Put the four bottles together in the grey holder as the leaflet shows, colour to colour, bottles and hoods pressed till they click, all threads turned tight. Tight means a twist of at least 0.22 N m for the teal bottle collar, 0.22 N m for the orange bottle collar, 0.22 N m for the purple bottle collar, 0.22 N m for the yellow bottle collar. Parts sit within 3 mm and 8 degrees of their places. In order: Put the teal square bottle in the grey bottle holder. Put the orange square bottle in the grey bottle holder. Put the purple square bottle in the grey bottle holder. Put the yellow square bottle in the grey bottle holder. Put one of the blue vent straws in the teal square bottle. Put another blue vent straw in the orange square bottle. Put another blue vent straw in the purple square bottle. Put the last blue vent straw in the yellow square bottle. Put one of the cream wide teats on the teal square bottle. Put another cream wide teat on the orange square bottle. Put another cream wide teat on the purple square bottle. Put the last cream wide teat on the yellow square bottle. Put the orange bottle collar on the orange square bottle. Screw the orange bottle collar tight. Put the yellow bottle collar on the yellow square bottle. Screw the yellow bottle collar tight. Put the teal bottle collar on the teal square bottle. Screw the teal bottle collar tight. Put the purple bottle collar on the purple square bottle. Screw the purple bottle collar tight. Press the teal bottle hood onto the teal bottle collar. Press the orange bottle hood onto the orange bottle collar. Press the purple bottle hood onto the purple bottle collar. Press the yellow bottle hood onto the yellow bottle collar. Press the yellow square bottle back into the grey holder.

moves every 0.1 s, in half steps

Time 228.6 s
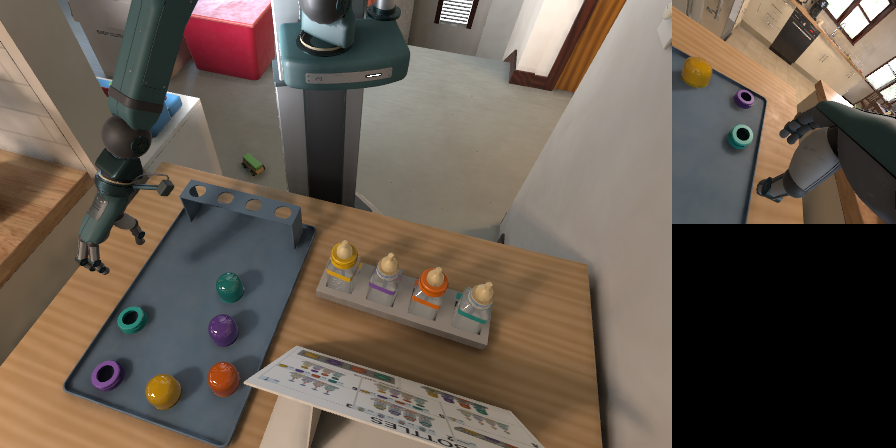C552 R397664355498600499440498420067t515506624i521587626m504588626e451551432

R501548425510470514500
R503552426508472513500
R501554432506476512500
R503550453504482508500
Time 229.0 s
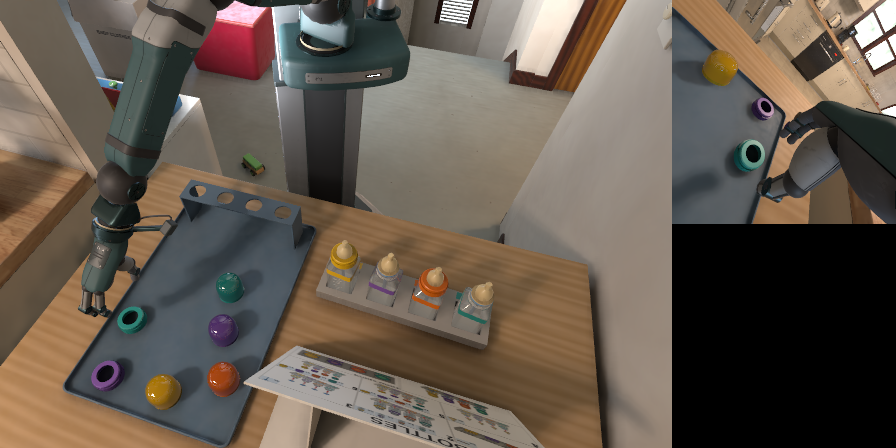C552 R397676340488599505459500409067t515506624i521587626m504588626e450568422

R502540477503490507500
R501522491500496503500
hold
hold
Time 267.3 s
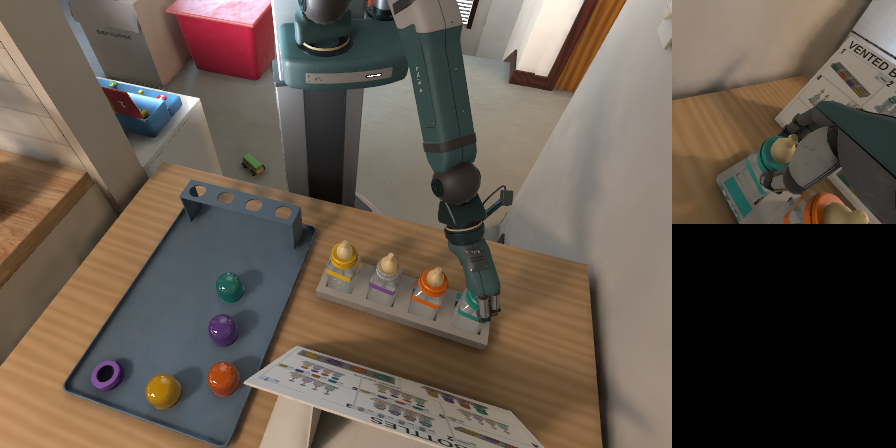C552 R569667337526597502509500400047t516516624i522577626m504577625e523555421

R494502501500528476500
R492502501499532470500
R492502501498530472500
R492502501500518483500
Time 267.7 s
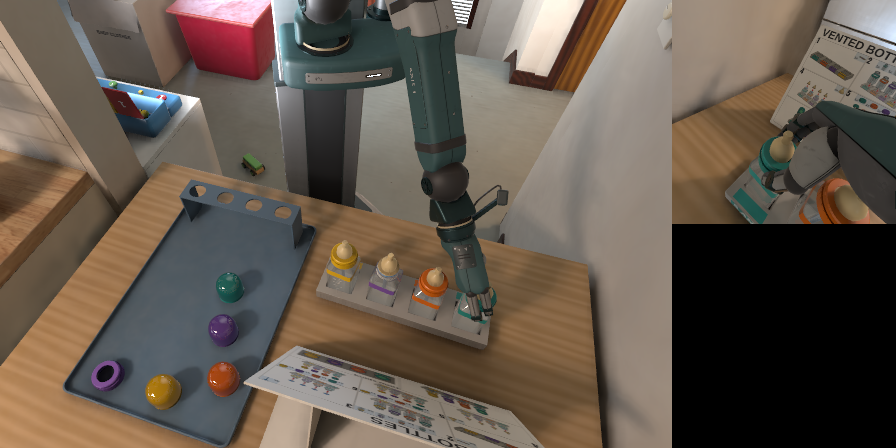C552 R569667337544590494489499401047t514516624i522578626m504578625e523554421

hold
Rt508516497i497487497
hold
Rt506512498i498490498m500494499
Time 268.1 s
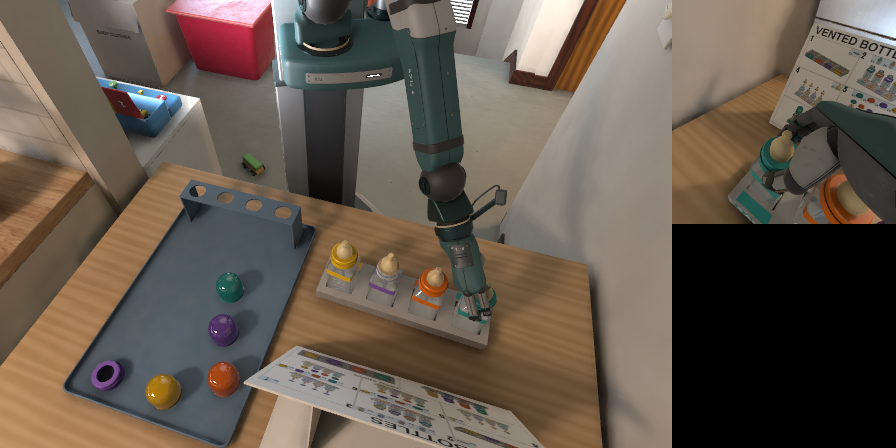C552 R569667337546589494487500401047t514516624i521578626m504579625e523554421

Rt502504500i500497500m500498500
Rt500499500i501501500m500501500
Rt500497500i500503500m500503500
Rt500495500i500505500m500505500
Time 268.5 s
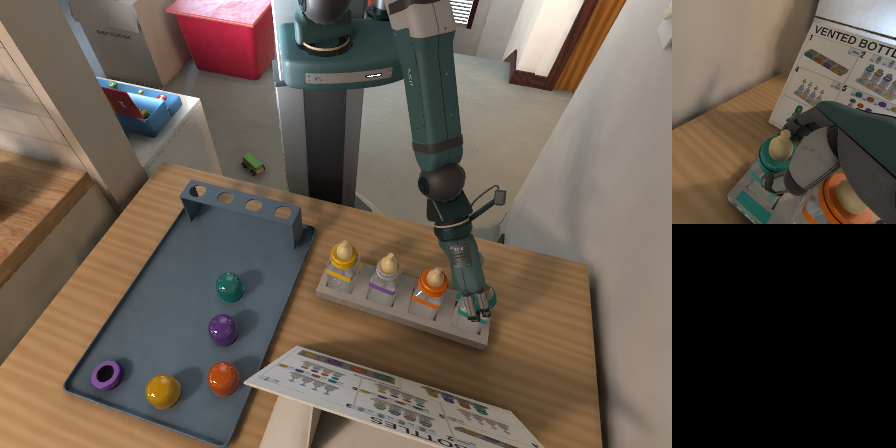C552 R568667337546589494486500401052t514514624i522581626m504581625e523554421

Rt500495500i499505500m500505500
Rt501497500i499503499m500501500
Ri499500499
R501498498499498502500
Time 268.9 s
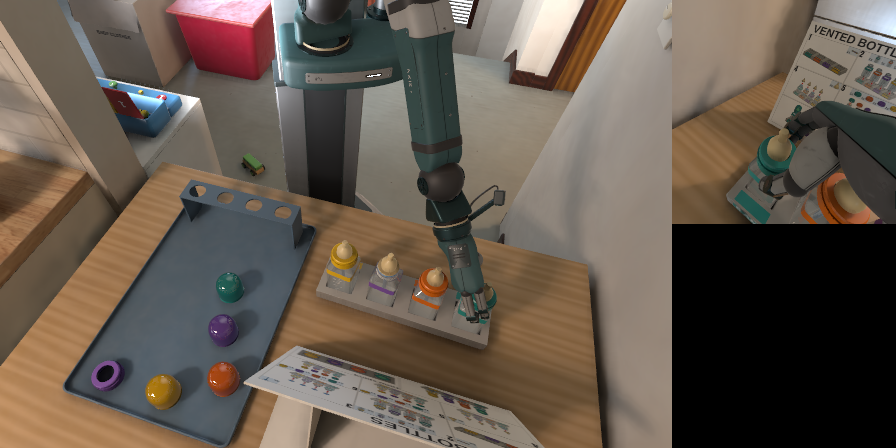C552 R568667337546589494486500401058t515510624i521584625m504583625e522554421

R502498497501488513500
R504498498502474526500
R507496497499456540500
R509496497496440551500
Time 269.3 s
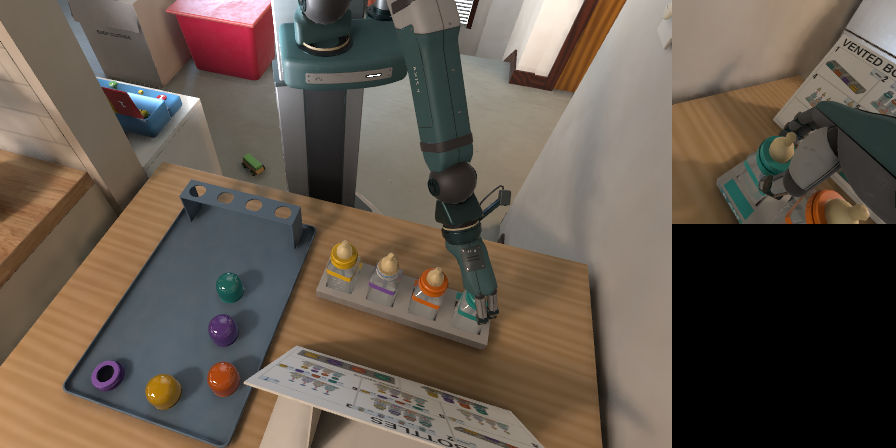C552 R568667337524597502512499401058t515510624i521583625m504583625e523554421

R512498501491434552500
R510498502485434546500t500502500i500499500
R507498505485446536500i500498500m500499500
R505500503487460525500t500506500i500494500m500495500
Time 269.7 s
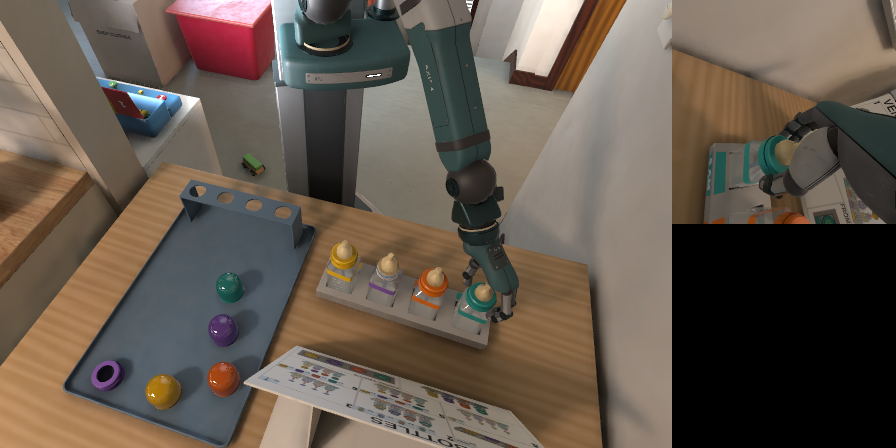C552 R569666337492600495554500416056t515512624i521582625m504583625e525555421

R502500501491478513500
Rt500505500i500495500m500495500
R500498500500500500500t500502500i500499500m501500500
Rt500508500i500495500m500499500
Rt501515498i499490499m500497499
Rt501517498i499489499m500495499
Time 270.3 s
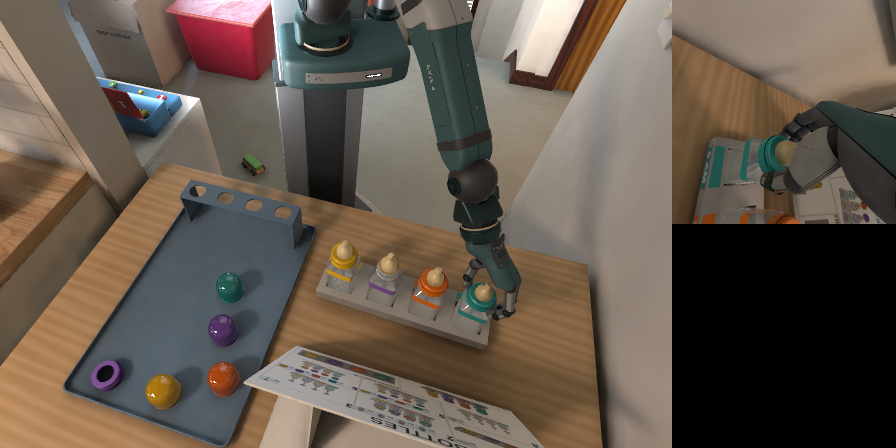C552 R569666337489599492559500419047t515516624i521579625m504578625e525555422

Rt501518497i499487498m500494499
Ri500487498
hold
R500500500
hold
hold
R502500501
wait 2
R500500500506514492500
R500500497510528482500
R497500498511532481500
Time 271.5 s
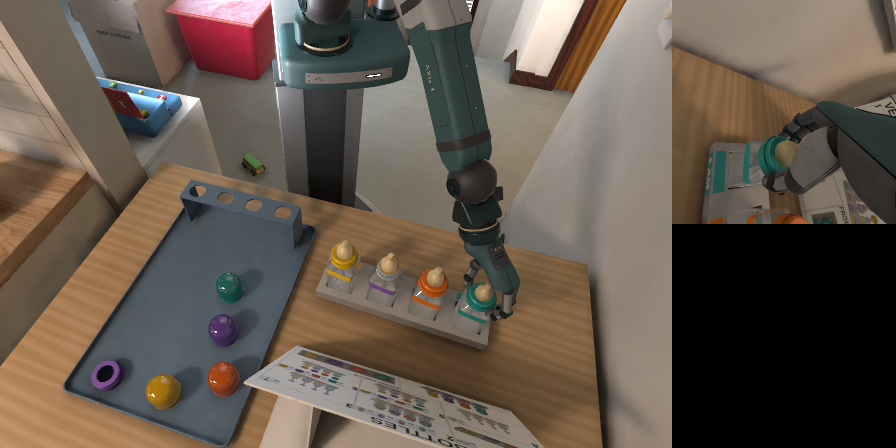C552 R569666337495600497550500414047t511516624i522577625m504577625e525556421

R497500498509532480500t506518497
R494500498509534477500
R492500497508532479500t512518497i498490498
R494500498505520486500t515518498
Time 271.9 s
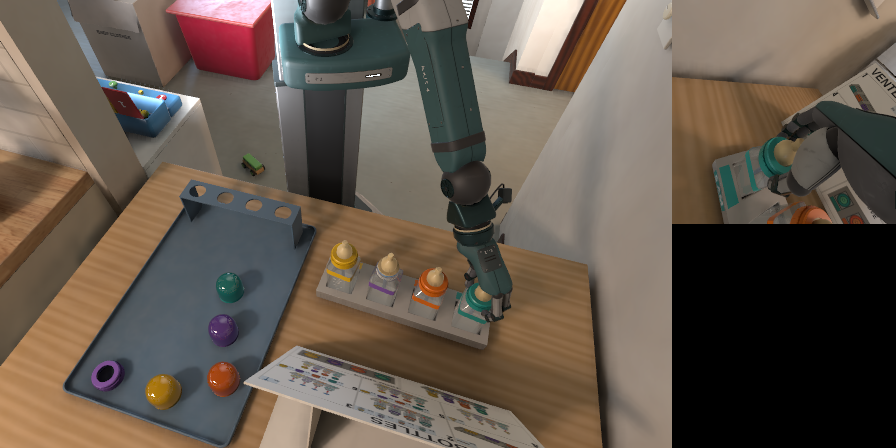C552 R569666337511599503529500404046t505517623i523577625m504578625e524555421

hold
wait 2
Rt505509499i499495499m500497499
Rt499500500i500499500m500499500
Rt500498500i500502500m500502500
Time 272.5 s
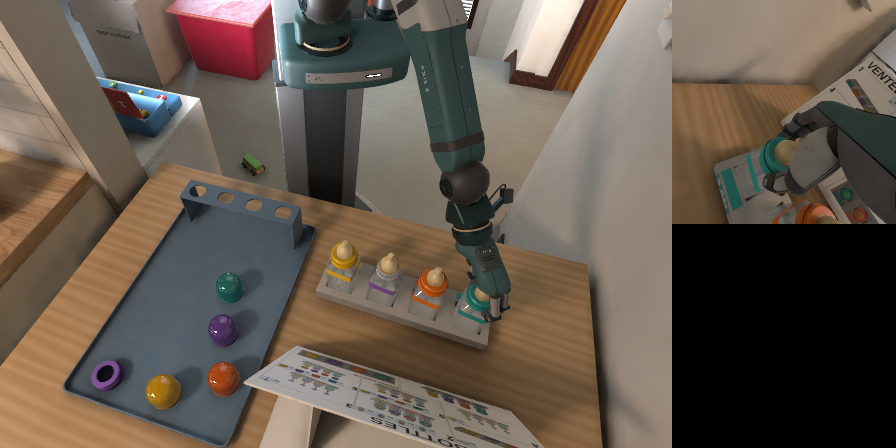C552 R569666337513599503526500403049t512515624i523578625m504579625e524555421

Rt500496500i500504500m500504500
Rt501495500i499505500m500506500
Rt502496500i499505500m500503500
Ri499502500
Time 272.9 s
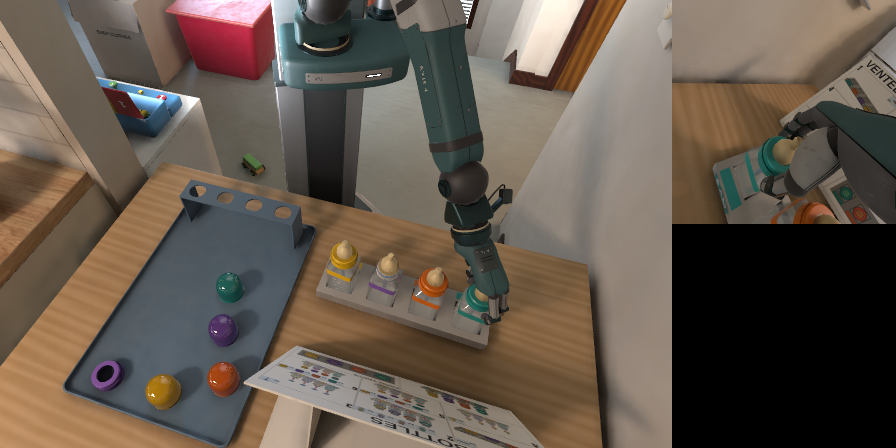C552 R569666337513599503525500403059t513510624i522583625m504584625e524555421

Rt502500500
R500484500t502496500i500504500m501504500
R500456500
R496430499
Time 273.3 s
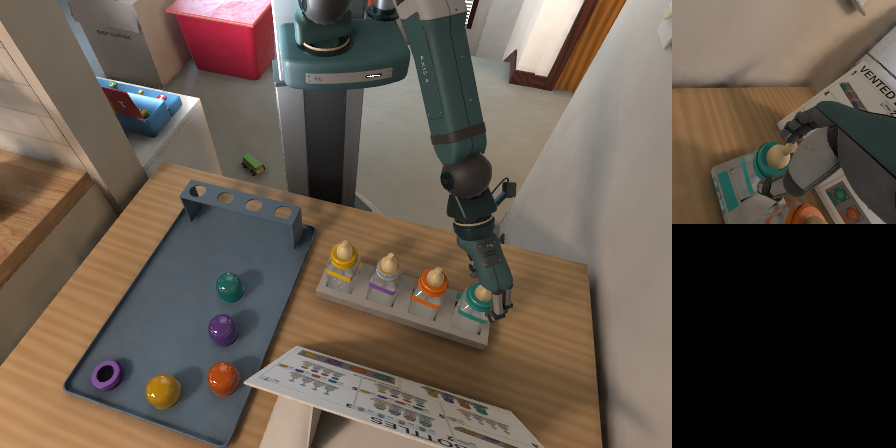C552 R569660337513599503525500403065t515507624i522587625m504587625e523553423

R490412500m500501500
R473416501499502502500
R448434501498504503500
R425460499497504505500
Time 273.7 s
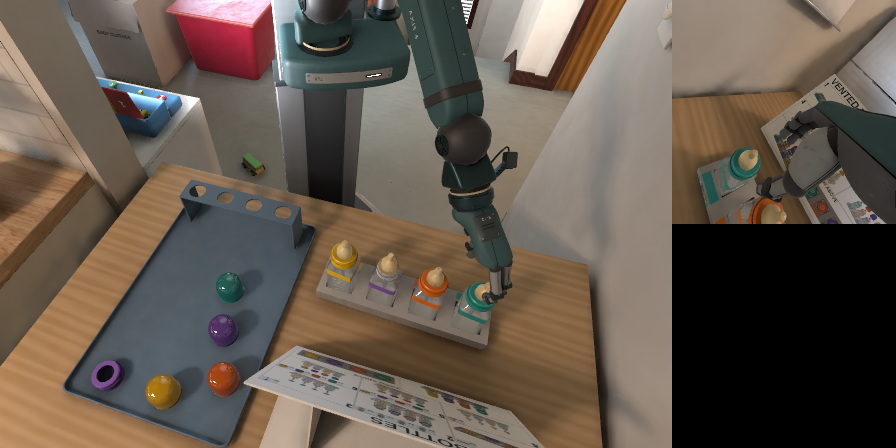C552 R560644337512599501523498403066t515506624i522587625m504588625e518542429

R406484498493504507500
R396502498491504509500
R391514499491504509500
R391524499490504510500
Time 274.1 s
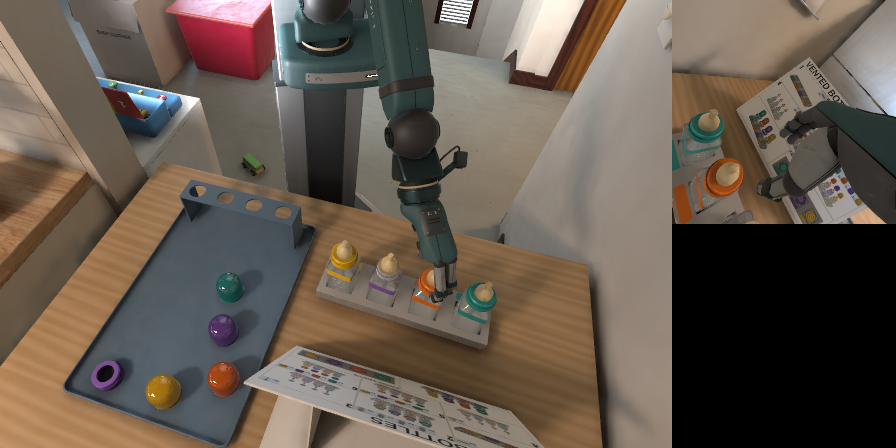C552 R538645337505600494520493402066t515506624i522587625m504588625e509537432

R391526499489502512500
R389526498490502515500
R389524498490502515500
R389526498490502518500
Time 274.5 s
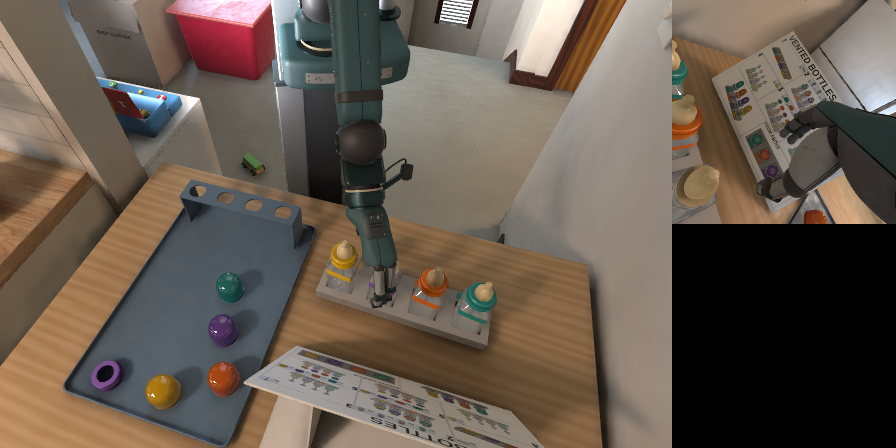C552 R514651336495599486520487403066t515506624i522587625m504588625e501537430

R390526497490500518500
R390526494490502518500
R392526490491502520500
R392526488491500520500
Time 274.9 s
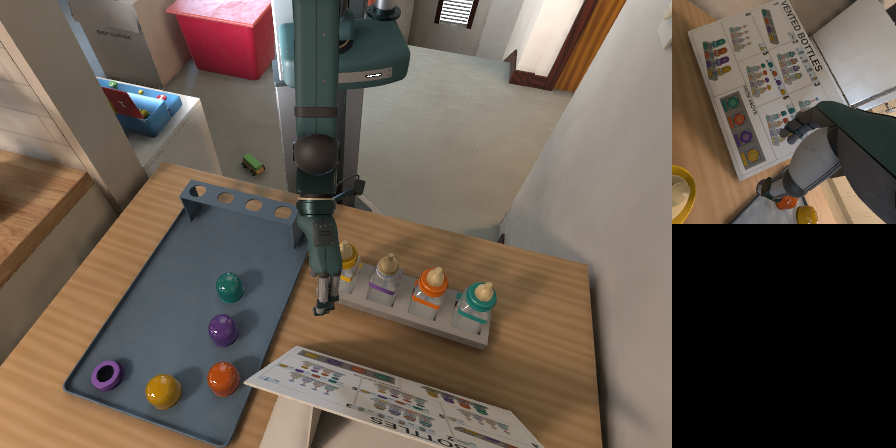C552 R490656334481596479522483404066t515506624i522587625m504588625e493540427

R391524485491500523500
R391524485492500521500
R392526483494500523500
R393526479494500523500
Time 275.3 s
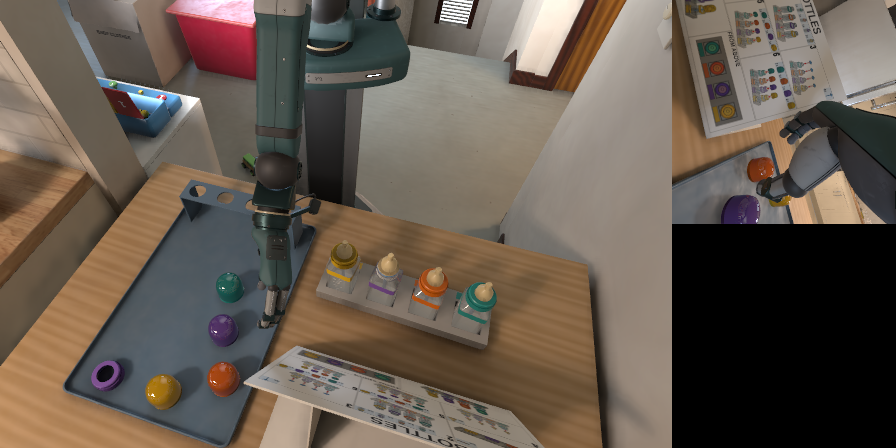C552 R467662330465590474525482405066t515506624i522587625m504588625e484546422

R394526477494500523500
R395526476494500523500
R397524472496500524500
R397524469497500522500
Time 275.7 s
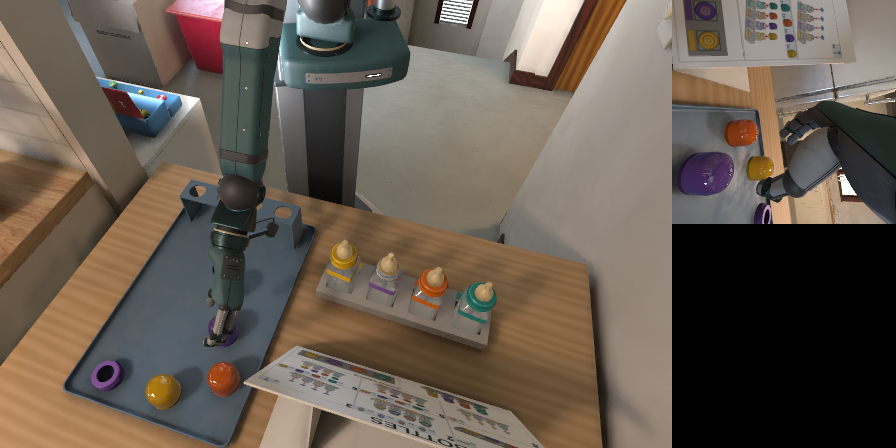C552 R443667324450582471527483405066t515506624i522587625m504588625e475555417

R397526469497502522500
R396526471497502522500
R399524471498502520500
R400524469499502519500
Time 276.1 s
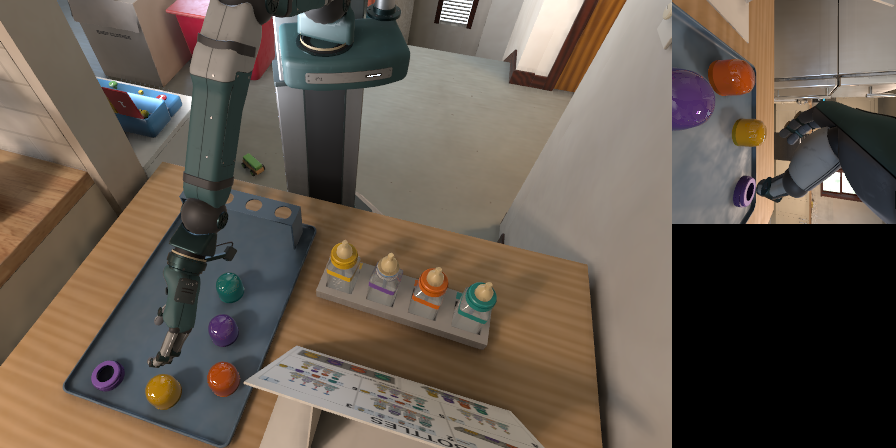C552 R420672317438573471529487405066t515506624i522587625m504588625e465568414

R398526468499502519500
R400526469500502517500
R407528472500504514500
R426532477499502512500
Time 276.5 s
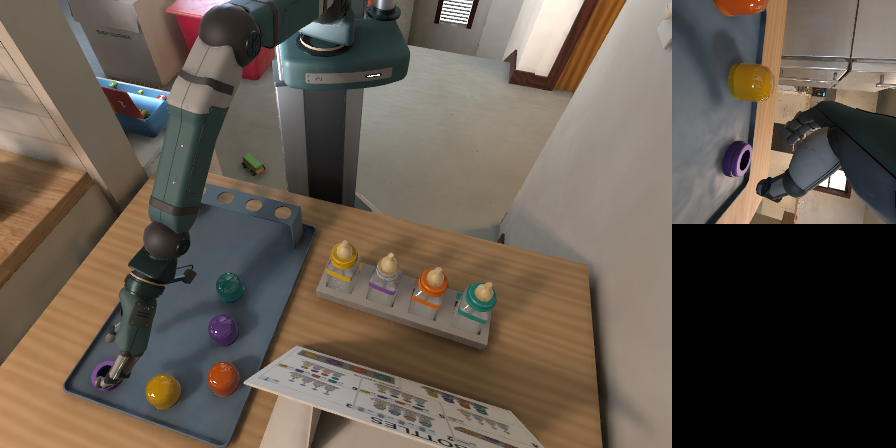C552 R398678311429565473528491404066t515506624i522587625m504588625e456584412

R456538486500500507500
R481530492499500504500
R497514498
hold
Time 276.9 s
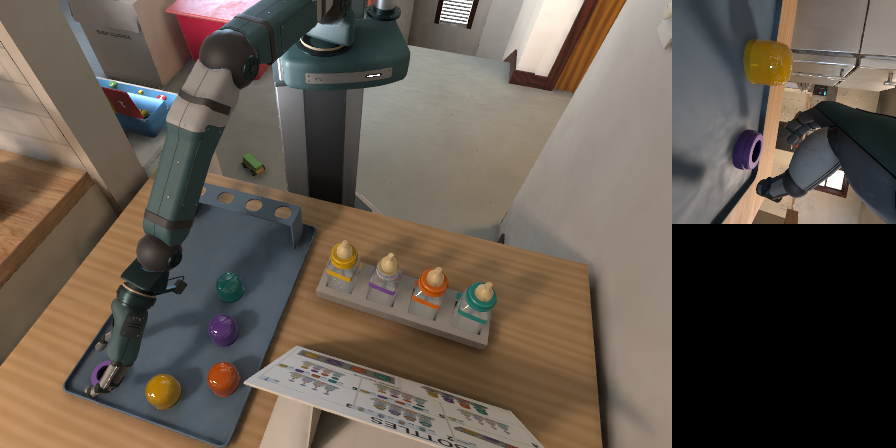C552 R394684310427563473528491404066t515506624i522587625m504588625e454595412

hold
R501500498
hold
hold
R501520498
